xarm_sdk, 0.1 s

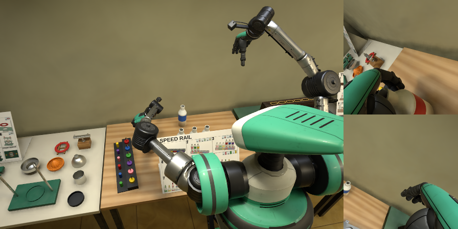R 497 -57 606, 0 0 -100, 100 -9 0, 96, tips 15 -12 123, 21 106 124, 4 106 125, -13 107 122, -28 104 102. L 638 405 111, 0 0 -100, -43 -90 0, 59, tips 15 -9 125, 24 -83 125, 6 -84 126, -10 -40 66, -21 -39 60. Base. Camera -334 378 1049, 74 -12 -66, -16 -99 0
right.set_servo_cartesian([496.7, -57.1, 606.2, -179.8, 0.1, 85.0])
right.set_gripper_position(850)
right.move_thumb(14.9, -12.0, 123.1)
right.move_index(21.1, 105.6, 124.2)
right.move_middle(4.0, 106.3, 125.3)
right.move_ring(-12.5, 106.7, 121.6)
right.move_little(-28.1, 104.4, 102.2)
left.set_servo_cartesian([638.1, 405.0, 110.7, -180.0, 0.2, -25.3])
left.set_gripper_position(526)
left.move_thumb(15.4, -9.2, 124.5)
left.move_index(23.9, -83.3, 125.5)
left.move_middle(5.8, -84.1, 125.5)
left.move_ring(-9.7, -40.2, 66.2)
left.move_little(-21.4, -39.1, 59.5)
base.move(0.0, 0.0, 0.0)

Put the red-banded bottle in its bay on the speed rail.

right.set_servo_cartesian([496.3, -57.6, 605.9, -179.8, 0.1, 85.0])
left.set_servo_cartesian([637.9, 405.5, 108.5, -179.8, 0.1, -25.3])
left.set_gripper_position(462)
left.move_thumb(15.4, -13.1, 124.5)
left.move_index(23.9, -78.5, 125.5)
left.move_middle(5.8, -79.2, 125.5)
left.move_little(-21.2, -39.2, 59.5)
base.move(0.0, -0.2, 0.0)
